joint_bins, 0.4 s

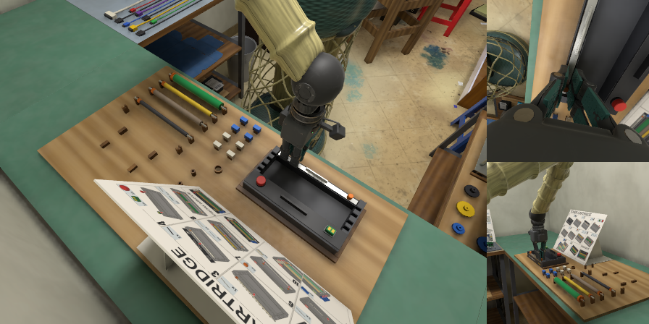R joints 116 -4 54 97 -63 -53 1, 629 227 67, 0 0 -100, 99 -15 0, 11. Torso joints 619. Camera 986 290 585, -45 -26 -85, -51 86 1

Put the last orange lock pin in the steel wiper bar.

126 126 126 127 127 130 128 0 128
